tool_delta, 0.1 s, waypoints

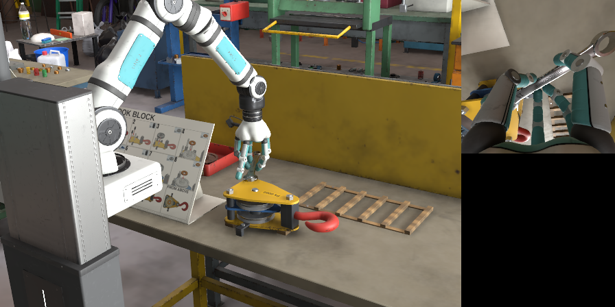R 42 723 1799, 0 100 0, 99 0 -16, 17, tips 0 -18 146, 53 -19 148, 10 13 146, -10 13 146, -100 -32 140. Base. Camera 833, -1 35 94, 100 4 0

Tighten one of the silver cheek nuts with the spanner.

R499508501500500509485t500516491i494506498m498487493r501487494l494498495 B500501500
